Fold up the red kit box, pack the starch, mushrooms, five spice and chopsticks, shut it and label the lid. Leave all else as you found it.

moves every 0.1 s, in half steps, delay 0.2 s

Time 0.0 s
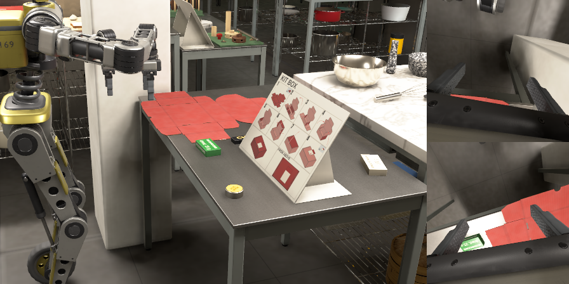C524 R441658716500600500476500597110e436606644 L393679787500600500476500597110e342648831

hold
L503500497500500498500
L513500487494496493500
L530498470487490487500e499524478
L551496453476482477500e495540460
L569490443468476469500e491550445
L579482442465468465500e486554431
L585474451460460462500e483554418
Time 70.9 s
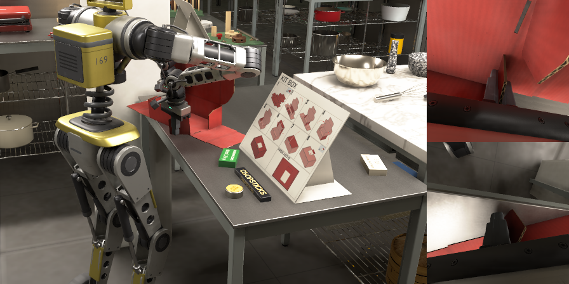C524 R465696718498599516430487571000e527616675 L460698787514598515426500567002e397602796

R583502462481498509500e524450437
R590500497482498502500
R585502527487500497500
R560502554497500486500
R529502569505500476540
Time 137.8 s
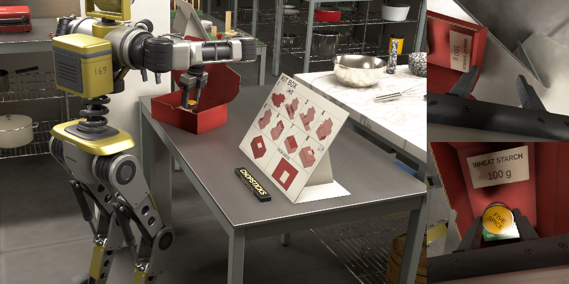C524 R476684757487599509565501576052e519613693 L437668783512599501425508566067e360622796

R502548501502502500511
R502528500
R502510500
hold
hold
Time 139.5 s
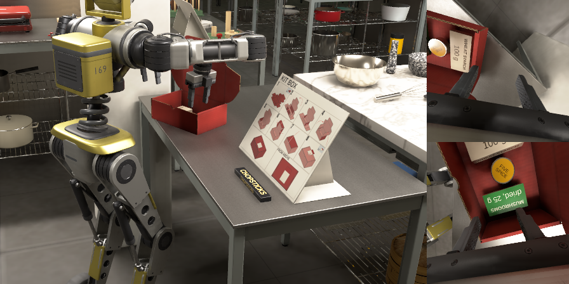C524 R488674732490599509575501566063e531604668 L437668783512599501425508566067e360621796

R544494399494510499500
R546496399494510499500e496496386
R546498399496510499500e484498382
R544500399496510499500e475502378
R542502400496510499500
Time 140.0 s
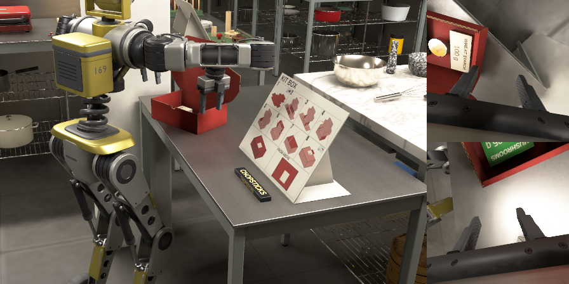C524 R499672708492599506580503560063e531603637 L437668783512599501425508566067e360622796

R542504400496510499500
R542506400495510497500
R542506400495510497500
R540506398495510497500
R540506398497510497500e413516410
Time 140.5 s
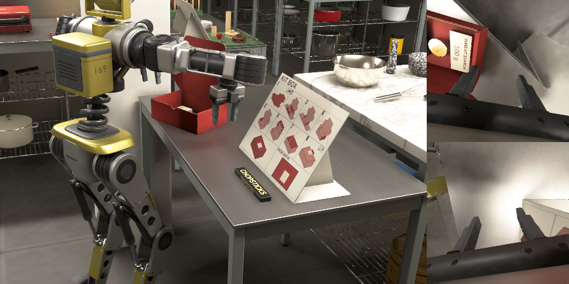C524 R510673682494600504585503552063e517606606 L437668783512599501425508566067e360621796

R540504398497510497500e409516421
R538504399497510497503e411514437
R536506399497510497500e413506447
R535506397497510497500e418502458
R533504396495510497500e424502467
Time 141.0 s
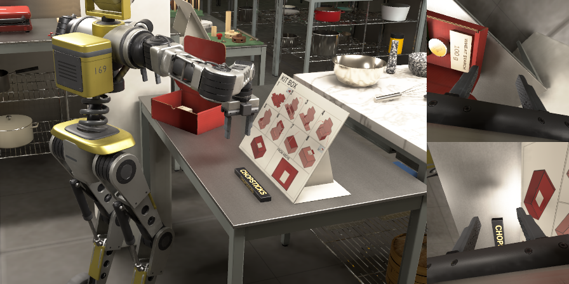C524 R520674654497600503590502544066e493609585 L437667783512599501425508566067e360622796

R531504396497510497500e428504474
R529506397497510497500
R524508404497510497500
R514506439
R505502478
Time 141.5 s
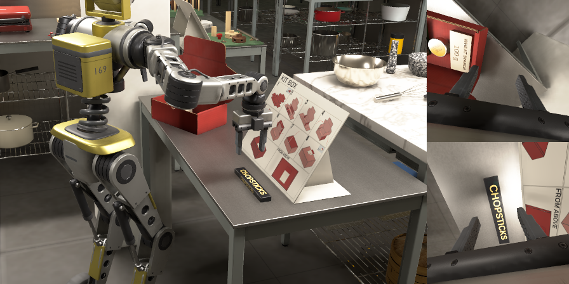C524 R528675627499600501594500535066e474609579 L437668783512599501425508566067e360622796

hold
R500500502
R500506500
R500538498e504508501
R497572497500498500500e511512504
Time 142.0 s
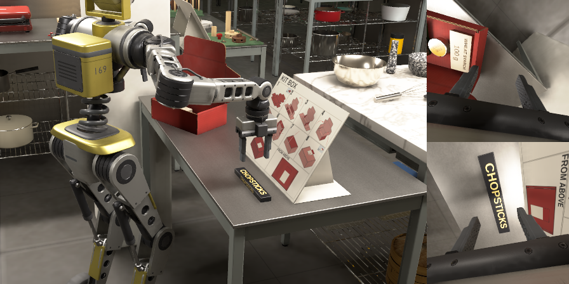C524 R529676622500600500594500534066e473609578 L437667783512599501425508566067e360622796

R498580499e515512505 L500500500
R498568499e515508505
R500558498e515508505
R500548500e514512505
R500528502
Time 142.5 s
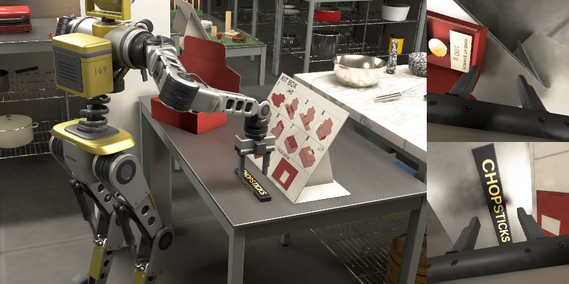C524 R529693621500600500594500535066e477611579 L437667783512599501425508566067e360621796

R500508500
hold
R500500500500500500460
R500500500500500500460
R500500500500500500460
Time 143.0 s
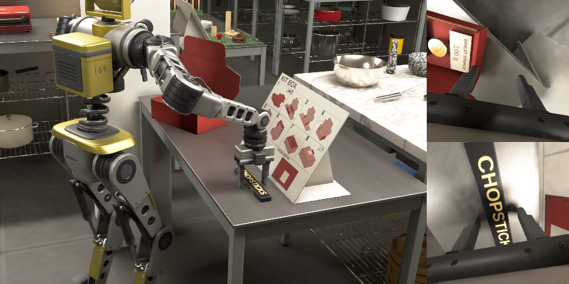C524 R529698621500600500594500535066e478613580 L437668783512599501425508566067e360622796

R500500500500500500467
hold
hold
R496472528500498500500
R493446557498494500500
R486446581498492500500e536496512
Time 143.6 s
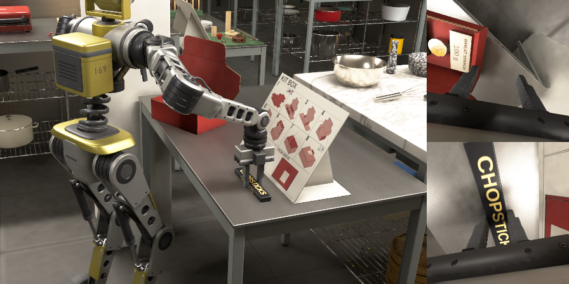C524 R529698621500600500594500535032e478612580 L437668783512599501425508566067e360622796

R481462595499492502500e554502520
R477470602500492502500e567504529
R473472603500492502500e574498536
R471472602500492502500e581494547
R469472602500492502500e585490556
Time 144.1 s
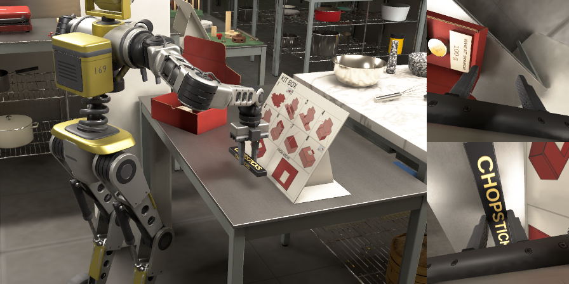C524 R525686645499600499591501541032e493611586 L437668783512599501425508566067e360622796

R466474601500492500500
R462476599500492500500
R460476600500492502500
R460474600500492502500
R458476598500492500500
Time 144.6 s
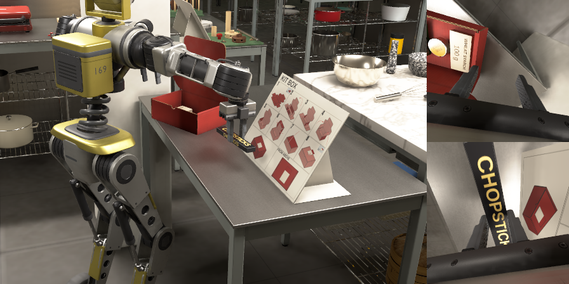C524 R516679672499600498588502548032e516607605 L437668783512599501425508566067e360622796

R455476597500490500500e557468620
R455476597502490501500e543462621
R455476597502492501500
R451478596500490502500
R449480596502490500500
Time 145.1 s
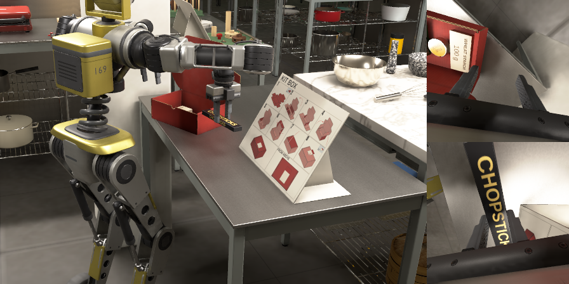C524 R504672698499600498584502555032e531598637 L437668783512599501425508566067e360622796

R448480594502490500500
R446482595502490500500
R446484595502490501500e477488612
R446486595502490501500e470490606
R446490593502490500500e462494601
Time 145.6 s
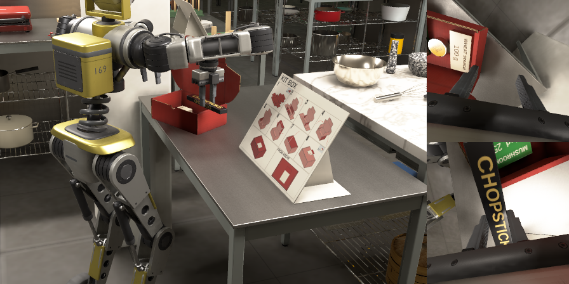C524 R490667724499600498578502562032e529594669 L437668783512599501425508566067e360621796

R446496593502490500500e454500599
R448510593502490500500
R455528589502490500500
R473558566504490499500
R489582542504490499500
